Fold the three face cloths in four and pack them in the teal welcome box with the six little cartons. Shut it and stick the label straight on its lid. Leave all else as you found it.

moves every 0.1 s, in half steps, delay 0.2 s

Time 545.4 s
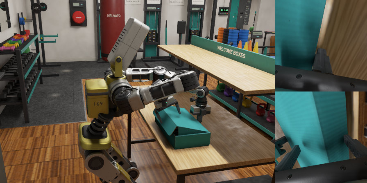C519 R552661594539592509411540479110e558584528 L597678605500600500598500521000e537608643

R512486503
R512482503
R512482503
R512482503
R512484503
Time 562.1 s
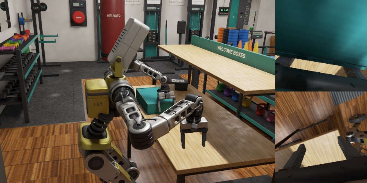C519 R565653503509600502401509494080e505614458 L555680667510595469597497524100e486604709

L490500551
L490500549
L491502537
L494502525
hold
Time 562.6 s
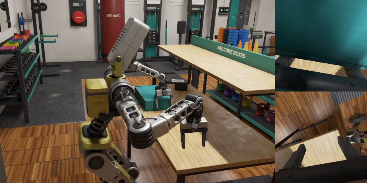C519 R565653503509600502401509494080e505614458 L552680681510595469597497524100e479606711

L501502506
hold
hold
L500502500
L500500498
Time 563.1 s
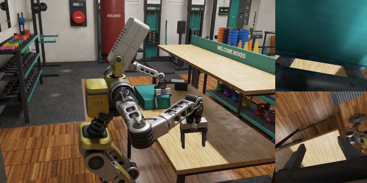C519 R565653503509600502401509494080e505614458 L551680684510595469597497524100e478606712

L502496492
L501486486500500500494
L503472480501500496500
L503460480504498491485
L501446480508498485500
L498436483513498482486
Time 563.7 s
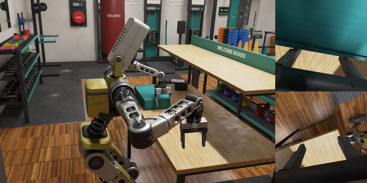C519 R565653503509600502401509494080e505614458 L552676681512595470597495524082e477605712

L497434487515496479500
L496438491515498479489
L493446494520500478500
L490454500524502479489
L485458501526502480500
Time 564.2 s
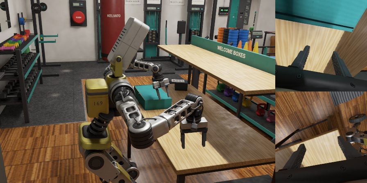C519 R565653503509600502401509494080e505614458 L551660677530594483594475524056e468604713

L483464502523502481495
L485472501518502484500
L489482501513502489500
L494492501508502494500
hold
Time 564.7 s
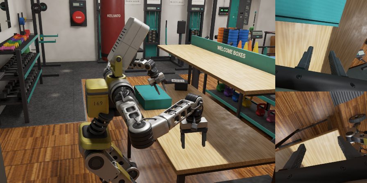C519 R565653503509600502401509494080e505614458 L547650678546589501588455515040e460605713

hold
hold
E507500
E527501
E558504
E591506
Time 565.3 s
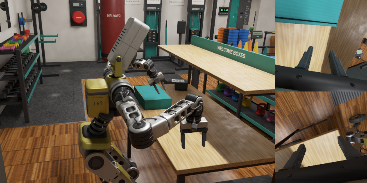C519 R565653503509600502401509494080e505614458 L547649678547588503587453514040e459605713

E621509
E641510
E651511
E648511
E634510
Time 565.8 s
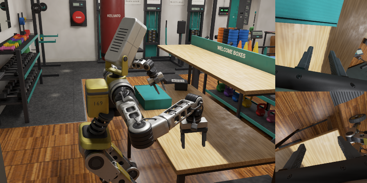C519 R565653503509600502401509494080e505614458 L547650678547588503587453514040e459605713

E609508
E576505
hold
hold
hold
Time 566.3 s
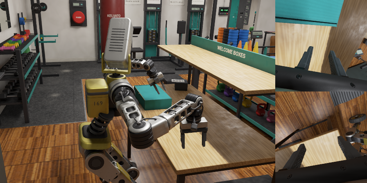C519 R565653503509600502401509494080e505614458 L547649678547588503587453514040e459605713

hold
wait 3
B500500501
B499500506
B498500512
B497500519
